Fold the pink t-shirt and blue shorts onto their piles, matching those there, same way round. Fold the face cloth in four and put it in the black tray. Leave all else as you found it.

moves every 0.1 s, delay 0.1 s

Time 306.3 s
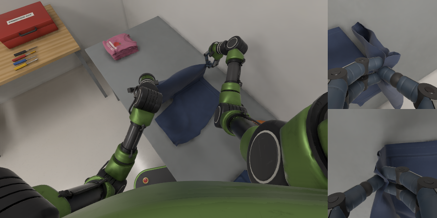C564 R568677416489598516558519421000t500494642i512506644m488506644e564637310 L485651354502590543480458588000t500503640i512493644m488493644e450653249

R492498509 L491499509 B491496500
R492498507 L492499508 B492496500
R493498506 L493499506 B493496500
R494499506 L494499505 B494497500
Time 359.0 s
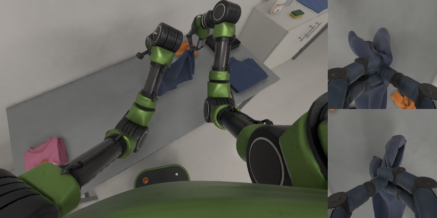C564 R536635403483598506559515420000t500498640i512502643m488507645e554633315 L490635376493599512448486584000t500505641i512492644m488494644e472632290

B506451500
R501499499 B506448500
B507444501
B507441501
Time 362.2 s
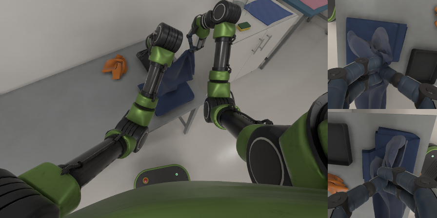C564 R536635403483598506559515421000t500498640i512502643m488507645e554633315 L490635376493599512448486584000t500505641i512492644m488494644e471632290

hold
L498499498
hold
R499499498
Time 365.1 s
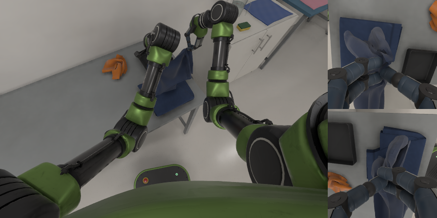C564 R533636406481598509558519421000t500498640i512502643m488507645e553633315 L487636379491598516448482583000t500505641i512492644m488494644e470632291

R487500513505500503500 L485501514505501503500
R487500513506500503500 L485500514505501502500
R486500513506501503500 L485500514505500502500
R485500513505501503500 L485500514506500503500
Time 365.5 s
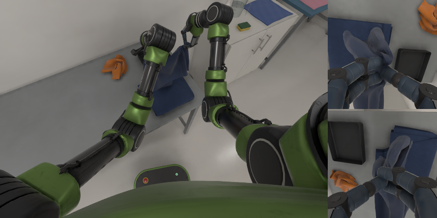C564 R528636412477596516557526422000t500498640i512502643m488507645e551633315 L482636385487597522449475583000t500505641i512492644m488494644e468633291

R486500513505501503500 L485501514506500503500
R486500514505500503500 L486501514505500503500
R487500513506501503500 L486500514505500503500
R486501513505501502500 L485500514505500503500
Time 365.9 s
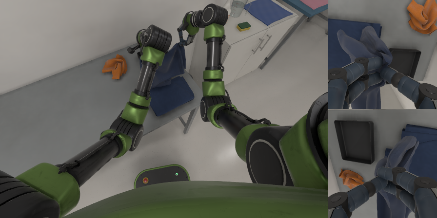C564 R523637417474594521555533423000t500498640i512502643m488507645e550632316 L477637391484595527450468581000t500505641i512492644m488494644e466633292

R486501513505501502500 L485500514505501503500
R486500513505500503500 L485501513505501502500
R486500513505500503500 L485500513505500502500
R487500512505501503500 L486501512505500502500
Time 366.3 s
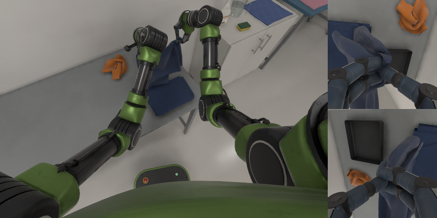C564 R518637422471592527553539425000t500498640i512502643m488507645e548632317 L472637396481593533452462579000t500505641i512492644m488494644e464633292

R488500511505501502500 L488500511505500503500
R491500508504501502500 L490500509
R493500506503500502500 L492499506503500502500
R495499503 L495499503
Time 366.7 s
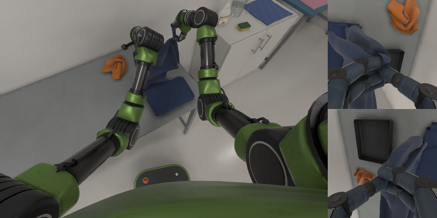C564 R515638426469590531552543426000t500498640i512502643m488507645e547631317 L468638400479591537453458577000t500505641i512492644m488494644e463633292

hold
R499498499
hold
hold
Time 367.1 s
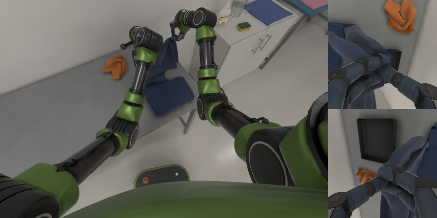C564 R514638428468589532551545427000t500498640i512502643m488507645e547631317 L467638401478590538453456577000t500505641i512492644m488494644e463633292

hold
hold
hold
hold
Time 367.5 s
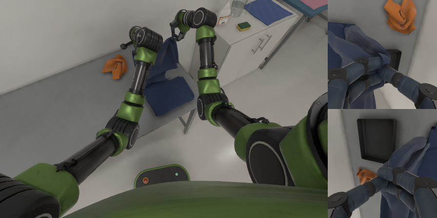C564 R514638428468589532551545427000t500498640i512502643m488507645e547631317 L467638401478590538453456577000t500505641i512492644m488494644e463633292

hold
hold
hold
hold
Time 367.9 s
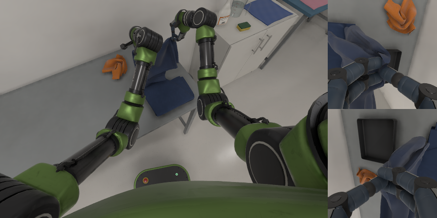C564 R514638428468589532551545427000t500498640i512502643m488507645e547631317 L467638401478590538453456577000t500505641i512492644m488494644e463633292

hold
R497499501 L497499501
R496499503 L495499504
R493500506 L493500507
R493501508 L492501508
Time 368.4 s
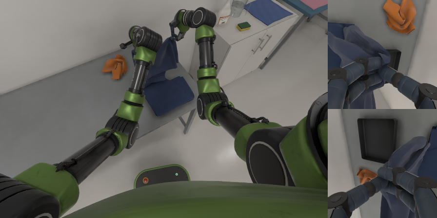C564 R513638429468589532551545427000t500498640i512502643m488507645e547631318 L466638402478590538453456577000t500505641i512492644m488494644e462633293

R493503507 L493503507
R495505505 L495506505
R497510502 L497510502
R499513500501500499500 L498514500
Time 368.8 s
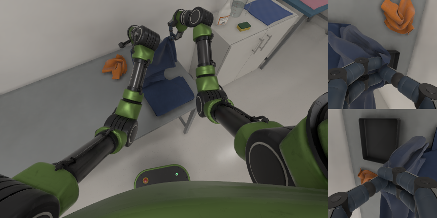C564 R511640431468589532552545427000t500498640i512502643m488507645e546629319 L465640405478590538453456577000t500505641i512492644m488494644e462632294

R500516499 L498516499
R500516498 L499516498501500499500
R500515496 L500515497
R501514495 L501515495
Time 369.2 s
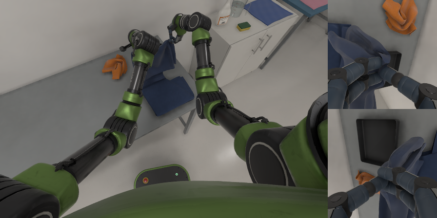C564 R511646432469589533552545427000t500498640i512502643m488507645e546630318 L464646405479590538453456576000t500505641i512492644m488494644e461633293

R503514493 L503515493
R504514493 L503514492
R504514492 L503514492
R504514493 L503514492
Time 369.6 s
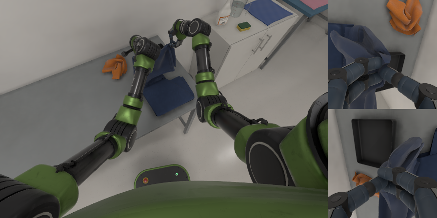C564 R512651430469589533552545427000t500498640i512502643m488507645e547632316 L465651404479590539453456576000t500505641i512492644m488494644e461635290

R503514494 L503515493
R502515495 L502515494
R502515495 L502515495
R502515496 L501515496
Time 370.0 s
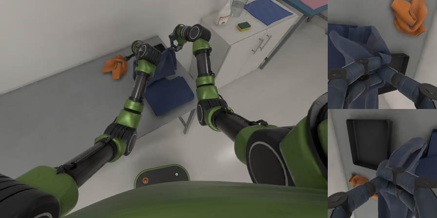C564 R514657428469589533552545427000t500498640i512502643m488507645e547635313 L466657402479590539453456576000t500505641i512492644m488494644e460637287

R501514496 L501514496
R501513496 L501512497
R500510497 L500510497
R500507498 L500507497
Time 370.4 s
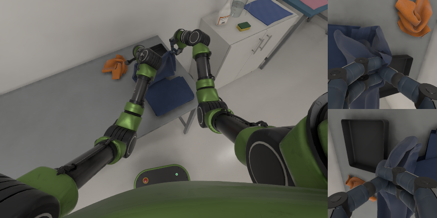C564 R514662427469589533552545427000t500498640i512502643m488507645e548636311 L467662401479590539453456576000t500505641i512492644m488494644e460638286

R500503498 L500504498
hold
hold
L499499498
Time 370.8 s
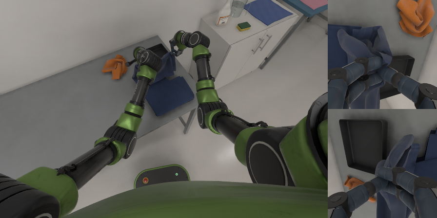C564 R514663427469589533552545427000t500498640i512502643m488507645e548636311 L467663401479590539453456576000t500505641i512492644m488494644e460639285

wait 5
L499499498
hold
hold
hold
R500501498 L500501498
R501504497 L500505497
R502509494500500501500 L501509494499501501500
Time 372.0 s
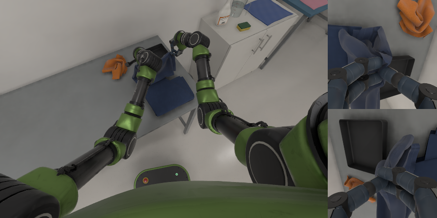C564 R514664427469589533552545427000t500498640i512502643m488507645e548636311 L467664401479590539453456576000t500505641i512492644m488494644e460639285

R503511492 L502512492
R504513490 L504513490
R505513489 L505513489
R506512487 L506512487
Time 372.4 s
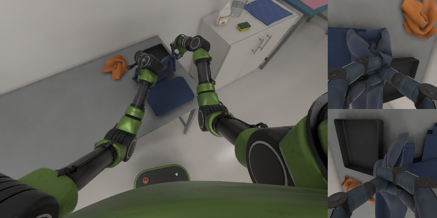C564 R516668425468589533552545427000t500498640i512502643m488507645e548638308 L468668398479590538454456577000t500505641i512492644m488494644e460640283

R507511486 L507511485
R508510484 L508510483
R509510483 L508510482
R509510482 L508510482
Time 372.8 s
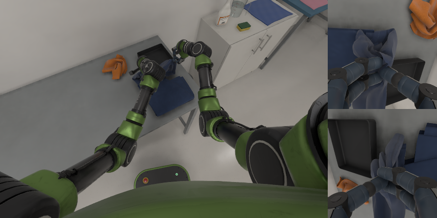C564 R518672420468589533551545427000t500498640i512502643m488507645e549641304 L471672394479590538454456577000t500505641i512492644m488494644e460642279

R509509482 L508509482
R509509483499500500500 L508510482
R509509483 L508510483
R508510484 L508511483
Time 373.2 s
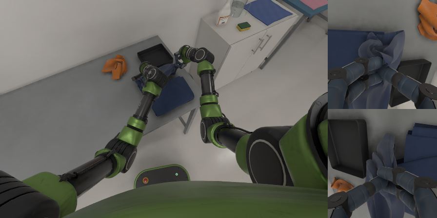C564 R522676414468589532551545427000t500498640i512502643m488506645e551645297 L474676387479590538454456577000t500505641i512492644m488494644e460645273

R508510483 L508510483
R508510483 L508510483
R509510483 L508510483
R509510483 L508510483
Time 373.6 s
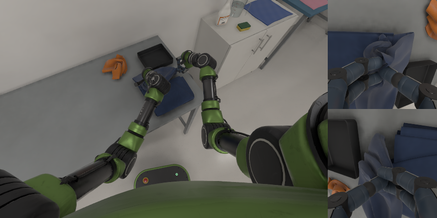C564 R525680409468589532551545427000t500498640i512502643m488506645e552647292 L477680382479590538454456577000t500505641i512492644m488494644e459647269

R509510484 L507510483
R508510484 L507510483
R508510484 L508510484
R508510483 L508510484
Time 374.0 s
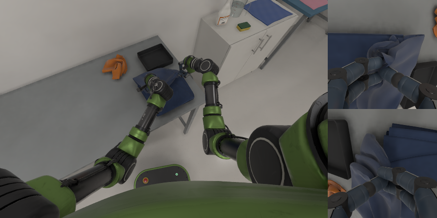C564 R528684404468589532551545427000t500498640i512502643m488506645e553648288 L479683377478590538454456577000t500505641i512492644m488494644e459648266

R508509483 L508510483
R508510483 L508510483
R509510484 L508510483
R509510484 L508510483
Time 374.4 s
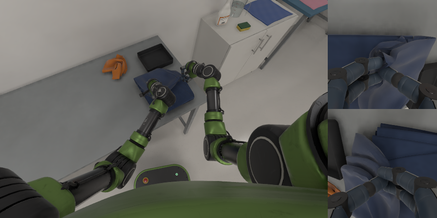C564 R531687399468589532551545427000t500498640i512502643m488506645e553650282 L482687372478590538454456577000t500505641i512492644m488494644e459649263

R508509484 L508510483
R508510483 L507510483
R508510483 L507510483
R508510483 L508510483
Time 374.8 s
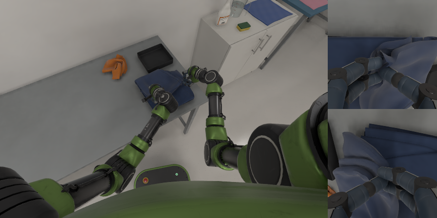C564 R534691394468589532551545427000t500498640i512502643m488506645e554651277 L485691366478590538454456577000t500505641i512492644m488494644e458650259

R508509484 L508510484
R508509485 L508509484
R507508486 L506508485
R506507488 L505507488
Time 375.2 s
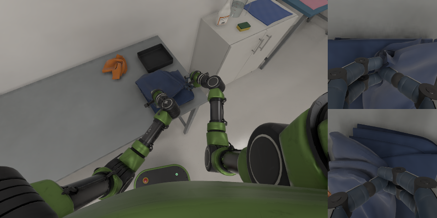C564 R537695389468589532551545427000t500498640i512502643m488506645e554652272 L488695361478590538454456577000t500505641i512492644m488494644e457651257

R504505490 L504505491
R502503494
R501501497
L500500498
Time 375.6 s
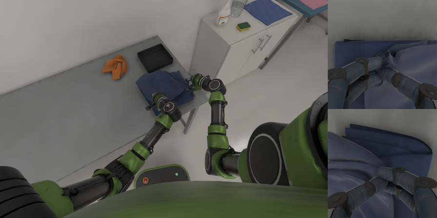C564 R538697386468589532551545427000t500498640i512502643m488506645e554653270 L489696359478590538454456577000t500505641i512492644m488494644e457651255

hold
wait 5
R501499497 L500499497
R502499494 L502499495
R504499491 L504500492
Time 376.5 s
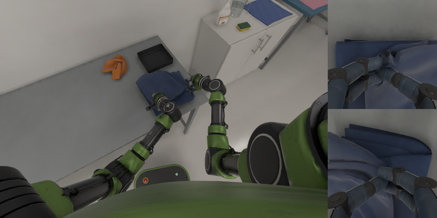C564 R538697386468589532551545427000t500498640i512502643m488506645e554653269 L489697358479590538454456577000t500505641i512492644m488494644e457651255

R506500489501500500500 L506500490501499500500
R507501489 L506501488
R508502488 L507502487
R508503489 L506504488
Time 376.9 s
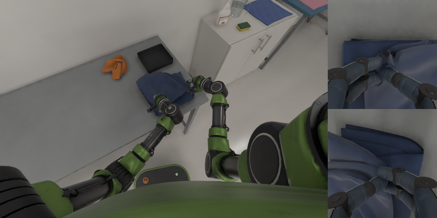C564 R540697383468589532551545427000t500498640i512502643m488506645e554653266 L491697356478590538453456577000t500505641i512492644m488494644e457651254

R507504489500500499500 L506505489
R506505491 L505506490
R506506491 L505506491i500516492
R505507492 L505507492500500499500
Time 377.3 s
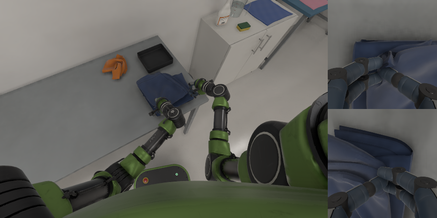C564 R543699380468589533552545427000t500498640i512502643m488506645e553654264 L493699352478590539453456576000t500505641i512492644m488494644e457652252

R504508493 L504508493
R503507495 L503508495
R502506497 L502506497
L501504498
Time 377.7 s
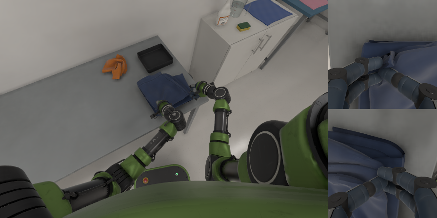C564 R545701378469589533552545427000t500498640i512502643m488506645e553654262 L495702350479590538453456576000t500505641i512492644m488494644e457652252

hold
hold
hold
R500499498 L500499498
R501499496 L501499496
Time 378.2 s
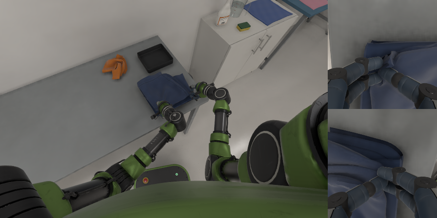C564 R545703378469589533552545427000t500498640i512502643m488506645e553654262 L495703350479590538453456576000t500505641i512492644m488494644e457652252

R502499495 L502498495
R503499493 L503498493
R504498492 L503498492
R505498491 L504499491
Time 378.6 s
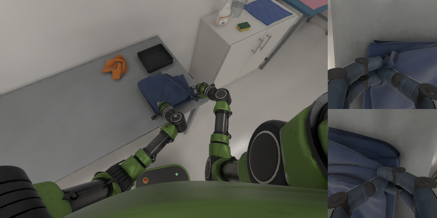C564 R546702376469589533552545427000t500498640i512502643m488506645e553654261 L496702348479590538453456576000t500505641i512492644m488494644e457652251

R505498492 L503499491
R504499492 L503499492
R503499494 L503499494
R502499495 L502499495
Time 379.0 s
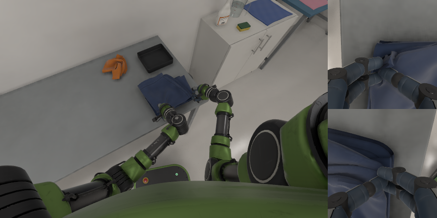C564 R548702373469589533552545427000t500498640i512502643m488506645e553654259 L498702346479590539453456576000t500505641i512492644m488494644e457652250

L501499496
R501499498
hold
hold
hold
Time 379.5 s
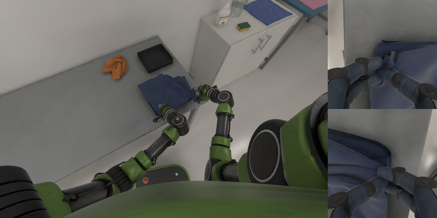C564 R548702373469589533552545427000t500498640i512502643m488506645e553654258 L498702345479590538453456576000t500505641i512492644m488494644e457652250

R498496500 L499496501
R497493502 L498493503
R495489505 L496489505
R494485507 L495486507500500501500
R492482508 L494483509
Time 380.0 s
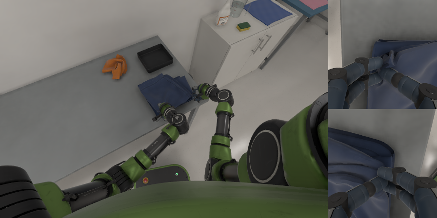C564 R547700374469589533552545427000t500498640i512502643m488506645e553654259 L497700346479590538453456576000t500505641i512492644m488494644e457652250

R491480509500500501500 L494481511
R490480510 L492480512
R491479511 L492479512
R491479512 L492480512
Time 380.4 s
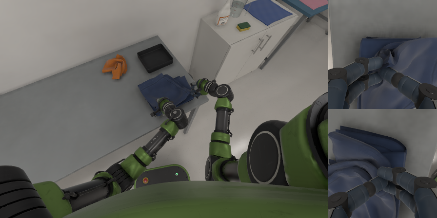C564 R544694378468589532551545427000t500499640i512502643m488506645e553654262 L495694350478590538453456577000t500505641i512492644m488494644e457652252

R491480512 L492480512
R491480512 L492480513
R491480512 L492480513
R490480512 L492480513
